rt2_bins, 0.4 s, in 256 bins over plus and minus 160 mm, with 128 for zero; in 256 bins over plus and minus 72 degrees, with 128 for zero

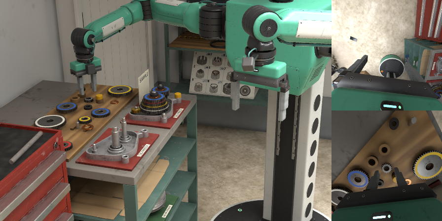R 339 -658 60, 0 -1 -100, -96 28 0, 44. L 675 236 307, 0 0 -100, 0 -100 0, 110. Base. Camera 1765 771 836, -74 -55 -40, -58 81 -3

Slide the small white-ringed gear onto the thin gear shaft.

0 128 129 123 128 128 128 153 128 128 128 128 128 128 0 128 128 128
